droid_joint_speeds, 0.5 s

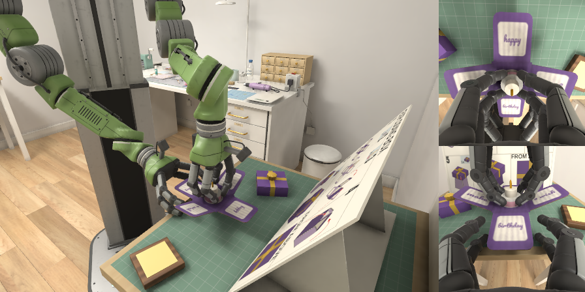R joints -55 -14 31 39 54 29 32, 439 151 830, 80 49 -34, 52 -85 0, 89, tips 18 -53 147, 18 52 147, -18 51 147, -18 -51 147. L joints -2 -13 58 41 33 -104 156, 491 184 866, 1 0 -100, 52 -86 0, 15, tips 19 15 145, 18 -15 145, -18 -16 145, -18 15 145. Torso joints 844. Base. Camera 939 19 1225, -83 34 -45, 38 93 -1

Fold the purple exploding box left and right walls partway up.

[0.02, 0.06, -0.04, -0.03, -0.03, -0.02, 0.03, 0.35, 0.000, 0.003, 0.000, 0.000, 0.000, -0.001, 0.000, -0.001, 0.000, 0.000, 0.001, 0.000, 0.00, -0.06, 0.09, 0.17, 0.14, -0.28, -1.19, 1.00, 0.000, 0.000, 0.000, 0.000, 0.000, 0.000, 0.000, 0.000, 0.000, 0.000, 0.000, 0.000, 0.000, 0.000, 0.000, 0.000]
